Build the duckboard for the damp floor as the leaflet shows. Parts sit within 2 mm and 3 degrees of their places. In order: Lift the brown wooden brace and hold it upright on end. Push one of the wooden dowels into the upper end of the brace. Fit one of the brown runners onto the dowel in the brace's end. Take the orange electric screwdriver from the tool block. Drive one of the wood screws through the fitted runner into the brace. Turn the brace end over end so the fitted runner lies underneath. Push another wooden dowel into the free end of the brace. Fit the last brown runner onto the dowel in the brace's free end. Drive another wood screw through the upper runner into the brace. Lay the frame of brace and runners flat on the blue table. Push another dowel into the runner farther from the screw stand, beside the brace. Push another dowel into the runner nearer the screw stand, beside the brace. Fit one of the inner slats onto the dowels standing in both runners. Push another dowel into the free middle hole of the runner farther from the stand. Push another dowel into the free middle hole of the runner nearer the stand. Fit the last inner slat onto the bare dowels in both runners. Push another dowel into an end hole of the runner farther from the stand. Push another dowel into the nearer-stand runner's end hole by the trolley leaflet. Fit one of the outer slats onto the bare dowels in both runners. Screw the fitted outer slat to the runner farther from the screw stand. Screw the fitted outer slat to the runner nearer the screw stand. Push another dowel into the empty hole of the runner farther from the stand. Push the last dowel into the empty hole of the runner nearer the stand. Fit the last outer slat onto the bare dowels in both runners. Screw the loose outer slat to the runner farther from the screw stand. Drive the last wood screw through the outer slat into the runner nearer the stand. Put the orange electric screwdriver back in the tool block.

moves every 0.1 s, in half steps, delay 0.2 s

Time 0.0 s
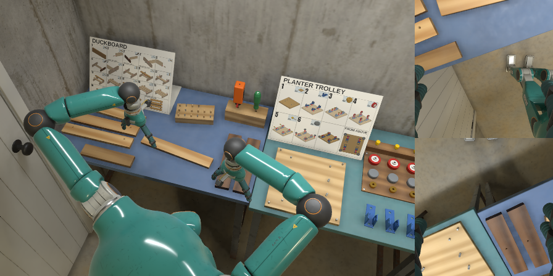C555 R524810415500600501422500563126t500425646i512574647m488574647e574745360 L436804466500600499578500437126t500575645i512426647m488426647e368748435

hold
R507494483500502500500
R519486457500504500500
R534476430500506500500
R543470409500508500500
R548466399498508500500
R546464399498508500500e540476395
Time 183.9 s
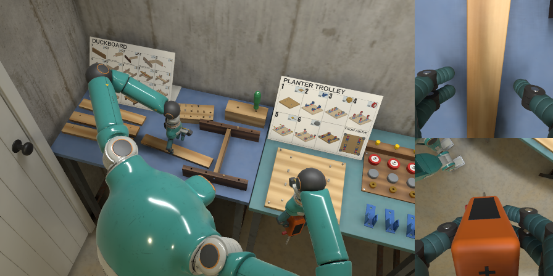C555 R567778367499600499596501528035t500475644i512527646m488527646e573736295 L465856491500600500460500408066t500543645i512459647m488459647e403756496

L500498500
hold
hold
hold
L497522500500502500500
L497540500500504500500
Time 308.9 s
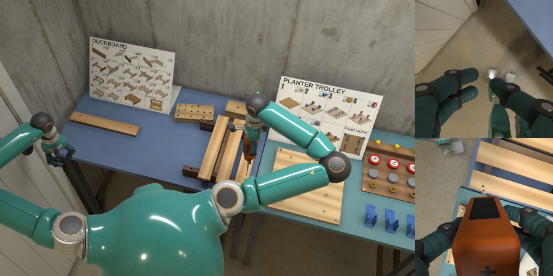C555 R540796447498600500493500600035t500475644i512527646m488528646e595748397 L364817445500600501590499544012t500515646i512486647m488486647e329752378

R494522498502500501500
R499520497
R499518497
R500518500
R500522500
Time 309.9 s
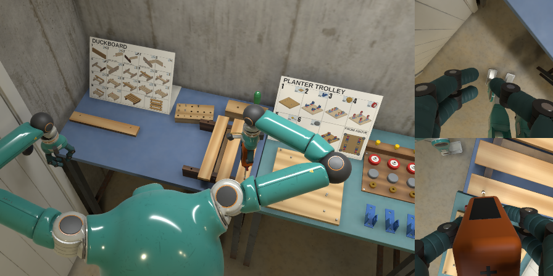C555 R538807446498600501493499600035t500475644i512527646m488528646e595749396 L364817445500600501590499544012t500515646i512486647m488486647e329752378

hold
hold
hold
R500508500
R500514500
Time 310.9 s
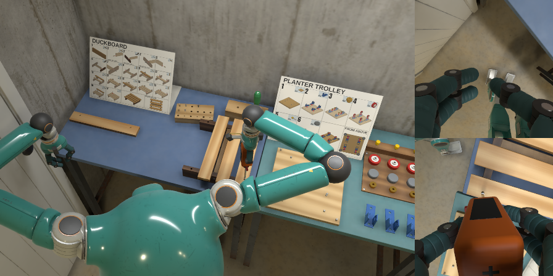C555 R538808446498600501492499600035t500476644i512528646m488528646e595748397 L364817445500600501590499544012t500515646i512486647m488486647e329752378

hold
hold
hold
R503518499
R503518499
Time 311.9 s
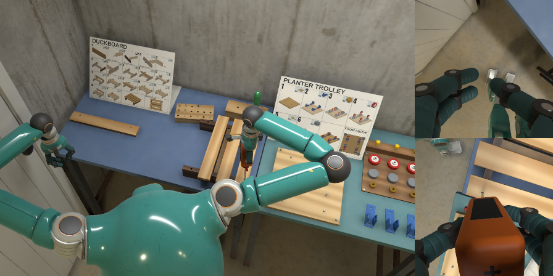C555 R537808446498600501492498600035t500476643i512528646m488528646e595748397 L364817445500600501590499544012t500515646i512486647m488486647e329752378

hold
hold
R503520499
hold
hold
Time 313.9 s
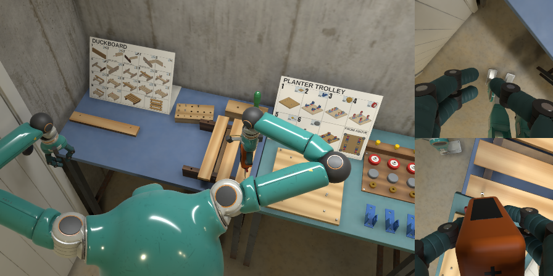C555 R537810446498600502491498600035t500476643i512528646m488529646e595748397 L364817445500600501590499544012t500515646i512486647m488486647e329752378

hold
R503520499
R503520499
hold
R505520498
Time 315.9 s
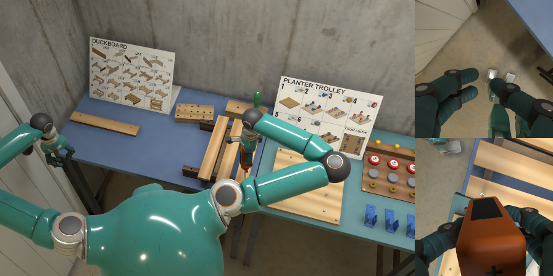C555 R537811446498600502491498600035t500477643i512528646m488529646e595748397 L364817445500600501590499544012t500515646i512486647m488486647e329752378

Rt500533484i500468488m500467489
hold
R504512499
R504494499
R503470499
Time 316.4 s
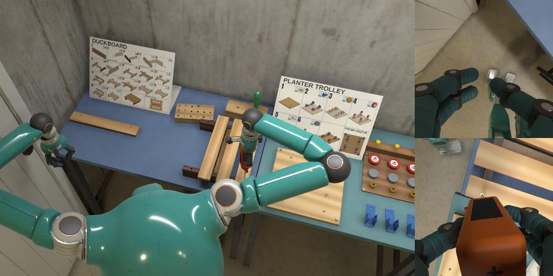C555 R537811446498600502490498600035t500477643i512528646m488529646e595748397 L364817445500600501590499544012t500515646i512486647m488486647e329752378

R500442500
R500422500498500499500
R500418500497498497500
R499428502497498497500
R499446504
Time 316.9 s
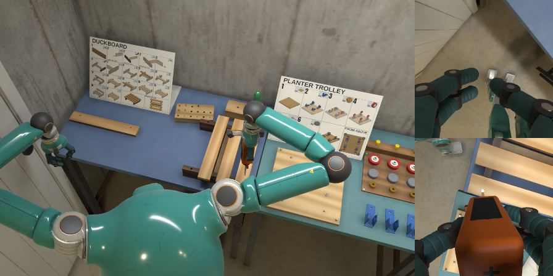C555 R538799446498600500492499600035t500476644i512528647m488528647e594747397 L364817445500600502590499544012t500515646i512486647m488486647e329752378

R499468502499498497500
R498486499
hold
hold
hold
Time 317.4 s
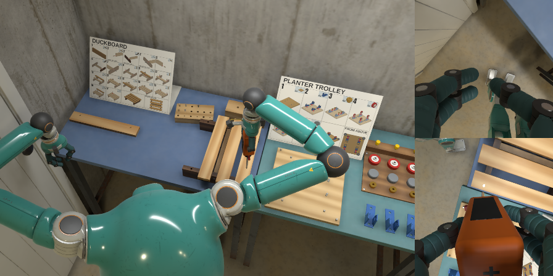C555 R538788446500600500490501600035t500476644i512528647m488528647e593746400 L364817445500600501590499544012t500515646i512486647m488486647e329752378

hold
hold
hold
R500500500
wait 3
B504498500
B514491501
B527483501
R504504512 B538477502
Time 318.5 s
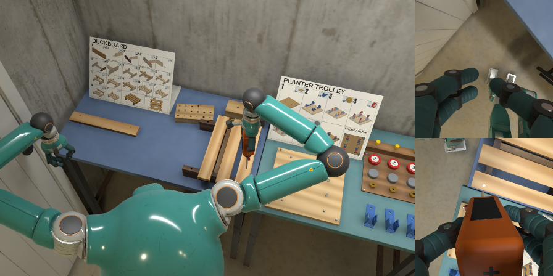C555 R538788447500600500490500600035t500476644i512528647m488528647e594746403 L365817446500600502590499544012t500515646i512486647m488486647e330752381

B543474502
B540476502
B530482501
B515491501
hold
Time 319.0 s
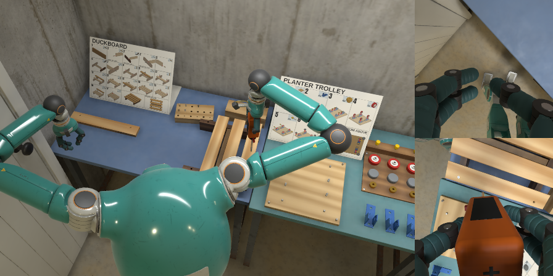C555 R545789471500600499490501599035t500476644i512528647m488528647e601746426 L371817469500600501589500545012t500515646i512486647m488486647e337752402

hold
hold
hold
hold
hold
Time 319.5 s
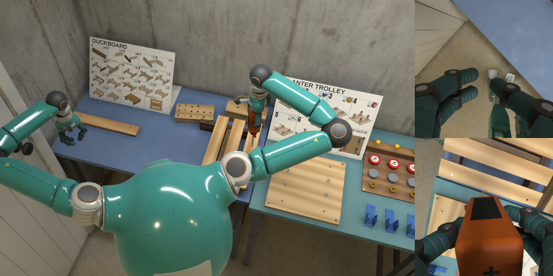C555 R545789472500600500490500599035t500476644i512528647m488528647e601746426 L371817469500600502589499545012t500515646i512486647m488486647e337752403

hold
hold
hold
R482498525502502501500t500535482i500469488m500469488
R461504554502504501500 L500500500
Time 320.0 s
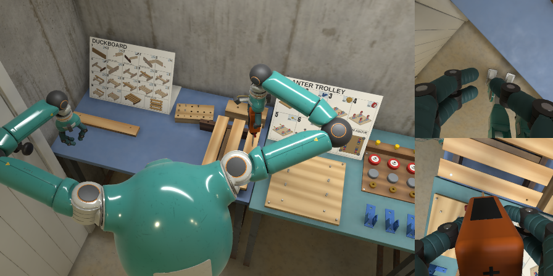C555 R545789472500600499490501599035t500476644i512528647m488528647e601746426 L371817470500600501589499545012t500515646i512486647m488486647e337752403

R442512577502506501500
R433518591500508500500
R428518597500510500500
R428518597501510503500e432484592
R430518598502508501500e429490585
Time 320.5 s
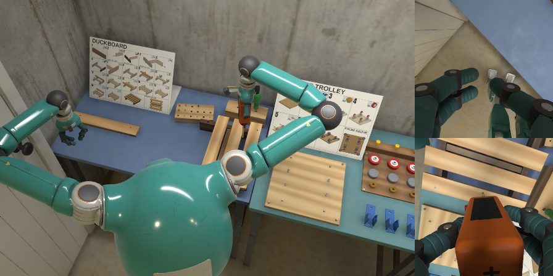C555 R530792493500600500496500600035t500476644i512528647m488528647e589740448 L371817470500600501589499545012t500515646i512486647m488486647e337752403

R430518598502508501500e424494579
R428518597504508501500e418500574
R428520597502508501500e415508571
R428516597501510503500e408512566
R430520598502510501500e401518562
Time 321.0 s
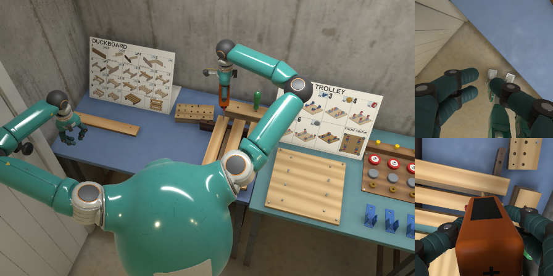C555 R512797519499600500504500600035t500476644i512528647m488528647e568739470 L371817470500600501589499545012t500515646i512486647m488486647e337752403

R430518598504508501500e395522555
R431518596502508501500e385528547
R437518586502508501500e384532539
R445518574502506501500e390534526
R466524547
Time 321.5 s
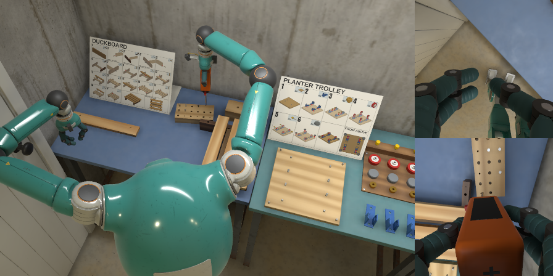C555 R493803545499600500512500599035t500476644i512528647m488528647e538747484 L371817470500600501589499545012t500515646i512486647m488486647e337752403

R489532519502502501500
R502518505
R504506501
hold
hold
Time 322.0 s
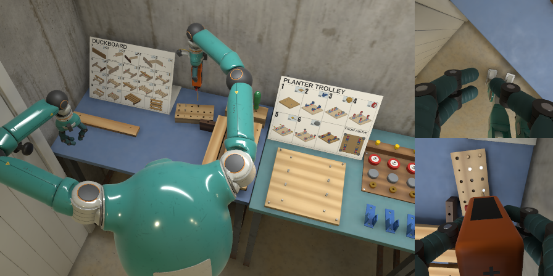C555 R489809551498600501514499599035t500476644i512528647m488528647e529752487 L372817470500600501589499545012t500515646i512486647m488486647e337752403

hold
R501498498
R501500498
R499506497503500497500
R499508497
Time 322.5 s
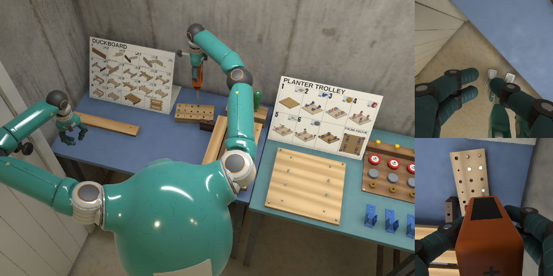C555 R489809551498600501514499599035t500476644i512528647m488528647e529752487 L371817470500600501589499545012t500515646i512486647m488486647e337752403

R499504497503500499500
hold
hold
hold
hold
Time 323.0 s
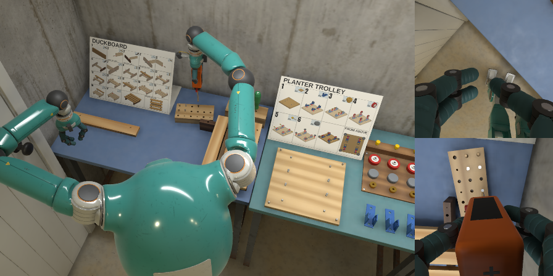C555 R489811551499600503514497599035t500476644i512528647m488528647e531752487 L371817470500600501589499545012t500515646i512486647m488486647e337752403

hold
R501500498
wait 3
R500512500
R500526500
R500528500
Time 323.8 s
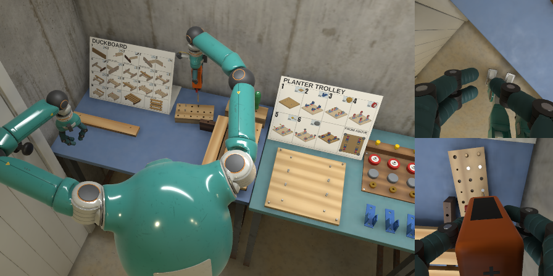C555 R489811550499600503514497599035t500476644i512528647m488528647e531752487 L371817470500600501589499545012t500515646i512486647m488486647e337752403

R500518500
R500510500
R500508500
R500508500
R500508500
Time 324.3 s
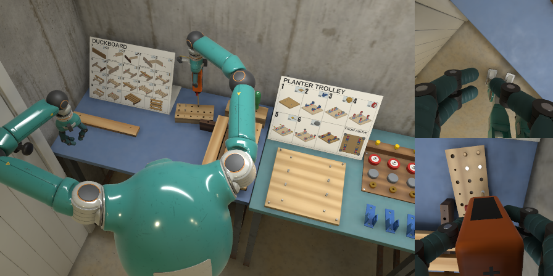C555 R489817551499600503514497599035t500476644i512528647m488528647e531755487 L371817470500600501589499545012t500515646i512486647m488486647e337752403

R500510500
R501512498
R501514498
hold
hold
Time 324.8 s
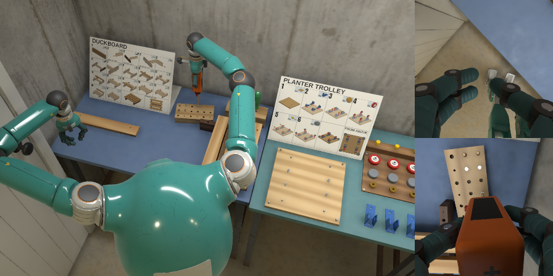C555 R489818550499600504514496599035t500476643i512528646m488528646e532756487 L371817470500600501589499545012t500515646i512486647m488486647e337752403

R502506501
R502496501
R502482501
R500462500
R498444499
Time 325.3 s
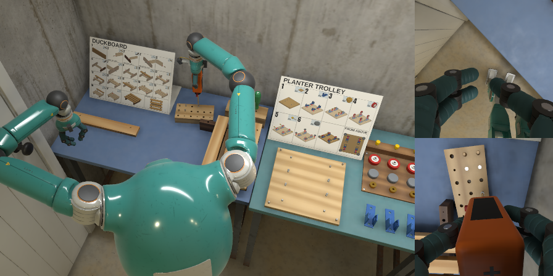C555 R489818550499600503514497599035t500476643i512528647m488528646e532756488 L371817470500600501589499545012t500515646i512486647m488486647e337753403

R499442497e490470492
R505448498e495470492
R524454487500492500500
R548462473500482500500
R568458459500474500500
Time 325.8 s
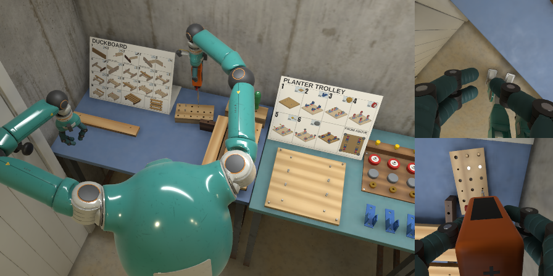C555 R491804549499600503511497599035t500476643i512528647m488528646e533748486 L371817470500600501589499545012t500515646i512486647m488486647e337752403

R582452449500468500500
R590458445500466500500
R593468442498466499500
R593484442498466499500e596488448
R598494442498466499500e592492440
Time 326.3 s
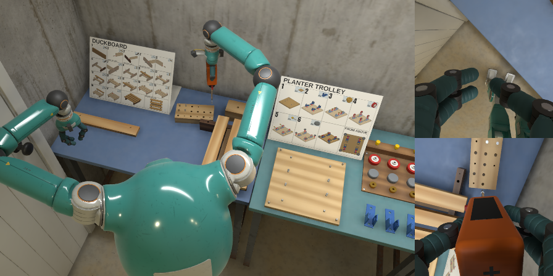C555 R510795538499600504486496599035t500476643i512528647m488528646e559742476 L371817470500600501589499545012t500515646i512486647m488486647e337752403

R598498440498466499500
R598494440499466502500
R598500440497466501500
R596498441498468499500
R587496447498470499500
